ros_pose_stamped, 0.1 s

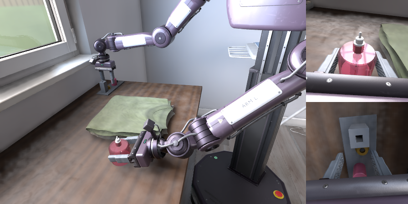R 332 -714 59, 0 0 -100, 47 -88 0, 54. L 591 -201 41, 52 -81 -25, -84 -54 0, 67. Base. Camera 772 209 449, -56 -67 -49, -74 67 -7
right_pose: {position: {x: 0.3319, y: -0.7143, z: 0.0587}, orientation: {x: -0.970, y: -0.245, z: -0.001, w: 0.002}}
right_gripper: {position: 0.0538}
left_pose: {position: {x: 0.5906, y: -0.2015, z: 0.0407}, orientation: {x: 0.695, y: -0.379, z: 0.535, w: 0.294}}
left_gripper: {position: 0.0673}
base: {forward: 0.0000, left: 0.0000, turn_left: 0.000}

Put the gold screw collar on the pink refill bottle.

right_pose: {position: {x: 0.3348, y: -0.7186, z: 0.0367}, orientation: {x: -0.970, y: -0.244, z: -0.001, w: 0.001}}
left_pose: {position: {x: 0.5908, y: -0.2015, z: 0.0408}, orientation: {x: 0.695, y: -0.380, z: 0.535, w: 0.293}}
left_gripper: {position: 0.0574}
base: {forward: 0.0000, left: -0.0001, turn_left: 0.000}
